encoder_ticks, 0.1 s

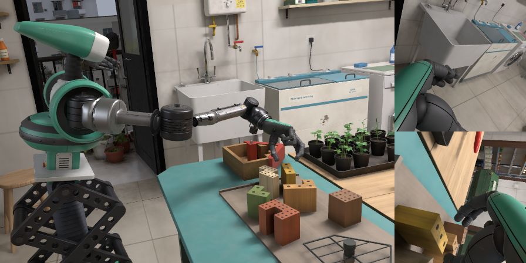R joints 91 43 -85 66 25 -93 34, 638 -464 895, -35 -68 -64, 89 -46 0, 49, tips 15 14 124, 24 79 125, 7 79 126, -10 40 66, -22 39 59. L joints 5 50 84 131 78 -102 79, 323 485 1175, 76 -47 -45, -50 -87 7, 96, tips 15 12 123, 21 -106 124, 4 -106 125, -13 -107 122, -28 -104 102. Torso joints 187. Base. Camera -53 -1352 1324, 38 88 -28, 90 -42 -8
3087,2533,1081,2804,2337,988,2433,49,15,14,124,24,79,125,7,79,126,-10,40,66,-22,39,59,2100,2617,3003,3533,2933,883,2948,96,15,12,123,21,-106,124,4,-106,125,-13,-107,122,-28,-104,102,187,0,0,2048

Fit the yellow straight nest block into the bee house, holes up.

3077,2529,1080,2796,2334,996,2441,47,15,17,124,24,78,125,7,78,126,-10,40,66,-21,40,60,2100,2617,3003,3534,2933,883,2949,96,15,12,123,21,-106,124,4,-106,125,-13,-107,122,-28,-104,102,187,0,0,2048
